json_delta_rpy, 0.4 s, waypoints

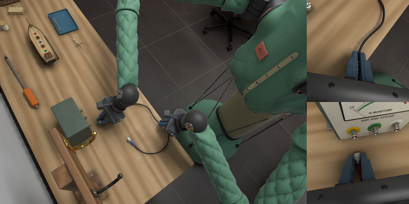R 809 -9 22, 60 10 -79, 34 -93 14, 14. L 545 66 38, 39 -36 -85, -68 -73 0, 4. Camera 764 326 897, -22 -39 -90, -96 26 12

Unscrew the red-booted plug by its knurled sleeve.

{"right": {"position": {"x": -2.3, "y": -1.2, "z": -2.9}, "rotation": {"roll": 7.7, "pitch": 2.8, "yaw": 0.3}, "grip": 0.31}, "left": {"position": {"x": 0.2, "y": -0.5, "z": -0.1}, "grip": 0.00}}
